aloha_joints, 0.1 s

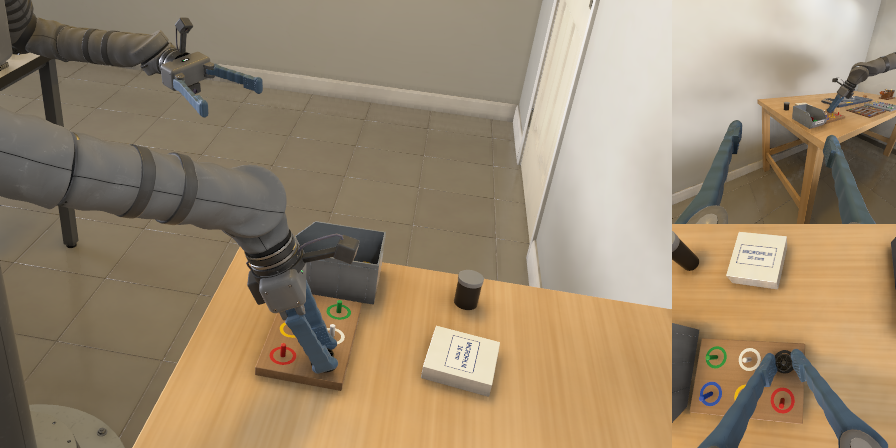R joints 88 48 -112 82 -119 54 27, 682 -342 35, 42 2 -91, 5 -100 0, 23. L joints -24 44 6 124 118 -28 112, 474 247 154, 75 -66 -7, -66 -74 -12, 124. Camera 661 -1083 690, 3 85 -52, 100 2 8
[-0.410, 0.774, 0.106, 2.156, 2.068, -0.490, 1.961, 1.00, 1.535, 0.830, -1.961, 1.425, -2.085, 0.937, 0.468, 0.19]

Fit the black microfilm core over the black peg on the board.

[-0.410, 0.774, 0.106, 2.156, 2.067, -0.490, 1.961, 1.00, 1.529, 0.828, -1.960, 1.422, -2.089, 0.931, 0.473, 0.29]
